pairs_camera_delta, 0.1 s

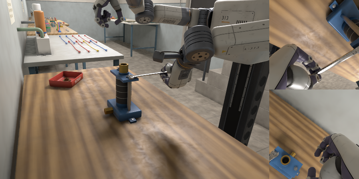R -79 -221 705, 26 91 32, -80 39 -45, 14, tips 17 26 107, 17 67 108, 6 43 74, -10 41 66, -22 39 59. L 105 -60 710, -28 -25 93, -11 -95 -29, 0, tips 16 -39 124, 23 -52 126, 7 -53 125, -10 -43 56, -22 -42 50. Base. Camera 1136, 3 -92 -38

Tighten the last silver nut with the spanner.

R: position x=+0 y=+0 z=+0 grip=-1 thumb thumb_x=+0 thumb_y=+0 thumb_z=+0 index index_x=+0 index_y=+0 index_z=+0 middle middle_x=+0 middle_y=+0 middle_z=+0 ring ring_x=+0 ring_y=+0 ring_z=+0 little little_x=+1 little_y=+0 little_z=+0 | L: position x=+6 y=+9 z=-20 rotation rx=-0.3 ry=+8.7 rz=+3.6 thumb thumb_x=+6 thumb_y=-30 thumb_z=-15 index index_x=-4 index_y=+18 index_z=-9 middle middle_x=-3 middle_y=+13 middle_z=-8 ring ring_x=+0 ring_y=+1 ring_z=+0 little little_x=+0 little_y=+0 little_z=+0 | base forward=+0 left=+0 turn_left=+0.0
